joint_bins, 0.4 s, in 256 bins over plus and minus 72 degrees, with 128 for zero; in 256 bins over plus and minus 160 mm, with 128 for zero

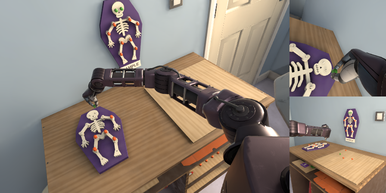R joints 68 56 -59 64 60 -61 23, 618 -427 76, 0 0 -100, 96 -28 0, 4, tips 13 26 104, 13 49 105, 5 36 60, -8 34 53, -18 33 48. Torso joints 605. Base. Camera 235 94 640, 17 -70 -69, -99 -10 -13

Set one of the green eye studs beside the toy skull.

128 128 128 128 128 128 128 0 128 128 128 128 128 128 128 128 128 128 128 128 128 128 128 128 141 137 128
